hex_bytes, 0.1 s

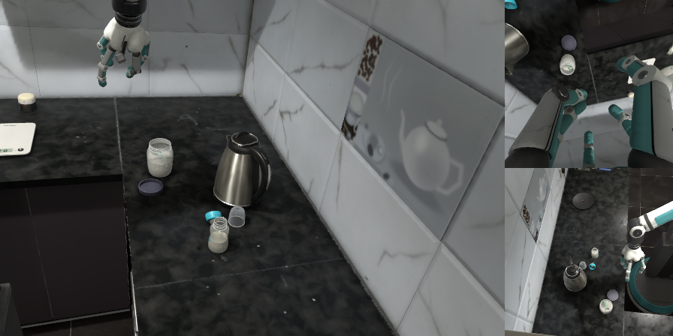R -275 427 1055, -15 93 34, -63 -36 69, 78, tips 0 -19 146, 73 -24 147, 26 35 147, -47 64 146, -12 -4 147. Camera 854, 7 55 83, 99 -12 0

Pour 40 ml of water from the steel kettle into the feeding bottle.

7D07CA7D77C37CF8DD80F800800800800800800800800800800800800800800800
